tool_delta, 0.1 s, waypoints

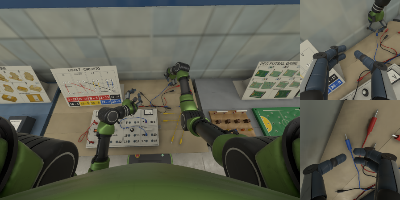R 162 784 581, 1 100 0, 61 0 -79, 15, tips 0 -16 129, 12 16 131, -12 15 131. L -85 605 365, 21 32 92, 78 50 -36, 19, tips 0 19 146, 12 -17 147, -12 -17 147. Base. Head 0 62. Camera 825, 0 88 47, 100 0 0

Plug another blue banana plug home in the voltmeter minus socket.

R500500501500500501501t500501499i500500500m500500500 L501500500500500500501t500500500i500499500m500500500 B500499500
